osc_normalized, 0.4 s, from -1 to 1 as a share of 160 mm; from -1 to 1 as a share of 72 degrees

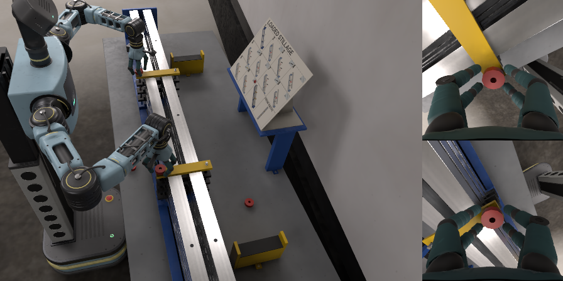R 396 -294 266, 0 0 -100, -88 48 0, 36, tips 19 -26 131, 19 26 131, -19 26 131, -19 -26 131. L 388 306 265, 0 0 -100, -50 -87 0, 37, tips 19 26 131, 19 -27 131, -19 -26 131, -19 26 131. Base. Camera 306 -1061 1265, 23 64 -74, 96 -25 8

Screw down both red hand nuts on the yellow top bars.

[-0.001, 0.005, -0.002, 0.000, 0.002, 0.623, 0.36, 0.000, 0.000, 0.000, 0.000, 0.000, 0.000, 0.000, 0.000, 0.000, 0.000, 0.000, 0.000, -0.002, 0.000, -0.004, -0.001, 0.003, 0.614, 0.35, 0.000, 0.000, 0.000, 0.000, 0.000, 0.000, 0.000, 0.000, 0.000, 0.000, 0.000, 0.000, 0.000, 0.000, 0.000]
